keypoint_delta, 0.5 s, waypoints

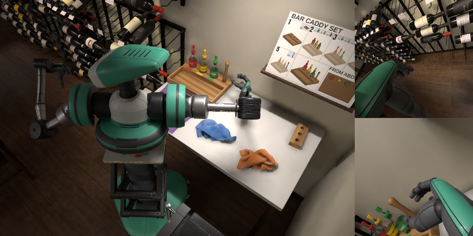R 343 1005 1152, -58 3 82, 82 0 58, 40, tips 15 19 125, 24 75 126, 6 74 125, -10 40 66, -21 39 60. L -659 966 1109, 0 100 0, -3 0 -100, 96, tips 15 12 123, 21 -106 124, 4 -106 125, -13 -107 122, -28 -104 102. Base. Camera 1169, -1 77 64, 100 1 0

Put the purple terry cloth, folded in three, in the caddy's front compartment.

R461469528501607458500603474t500500500i500501500r500500500l500500500 L500500500 B500500500
